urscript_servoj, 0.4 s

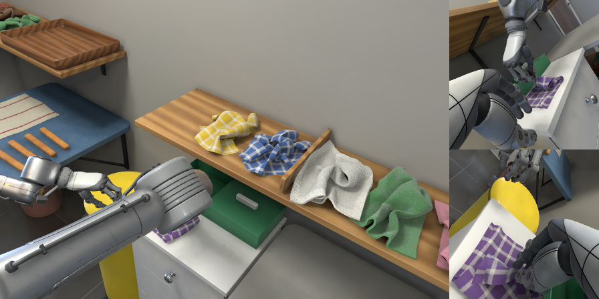R joints 91 23 -129 67 -21 11 101, 708 28 807, 30 -16 -94, 12 98 -13, 0, tips 18 44 134, 26 57 136, 7 56 133, -11 46 60. L joints 18 56 -53 111 10 -15 41, 583 185 803, 34 -31 -89, -66 60 -46, 26, tips 15 -30 134, 25 -72 135, 7 -72 135, -11 -43 71. Torso joints 725. Base. Camera 211 -571 1637, 62 51 -60, 67 -74 7
servoj([1.5885, 0.4058, -2.2466, 1.1621, -0.3716, 0.1869, 1.7691]) # right
rq_move(255) # right
set_thumb([0.018, 0.044, 0.134]) # right
set_index([0.026, 0.057, 0.136]) # right
set_middle([0.007, 0.056, 0.133]) # right
set_ring([-0.011, 0.046, 0.060]) # right
servoj([0.3104, 0.9714, -0.9200, 1.9396, 0.1696, -0.2701, 0.7122]) # left
rq_move(191) # left
set_thumb([0.015, -0.030, 0.134]) # left
set_index([0.025, -0.072, 0.135]) # left
set_middle([0.007, -0.072, 0.135]) # left
set_ring([-0.011, -0.043, 0.071]) # left
set_torso([0.725])
set_base([0.000, 0.000, 0.0000])

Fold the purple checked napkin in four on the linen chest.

servoj([1.6858, 0.1695, -2.4826, 1.0193, -0.2876, 0.2476, 1.9539]) # right
set_thumb([0.019, 0.062, 0.126]) # right
set_index([0.023, 0.045, 0.131]) # right
set_middle([0.006, 0.050, 0.130]) # right
servoj([0.3117, 0.9723, -0.9214, 1.9386, 0.1713, -0.2692, 0.7122]) # left
set_base([0.000, 0.000, 0.0002])
